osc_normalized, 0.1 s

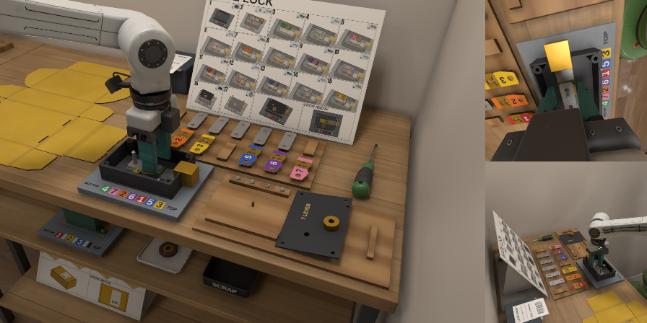R 662 92 902, -1 2 -100, -100 -7 1, 40. Base. Camera 155 -299 1368, 74 31 -60, 41 -91 4

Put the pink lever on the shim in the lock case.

[0.051, -0.072, 0.084, 0.000, -0.001, 0.116, 0.09, 0.000, 0.000, 0.000]
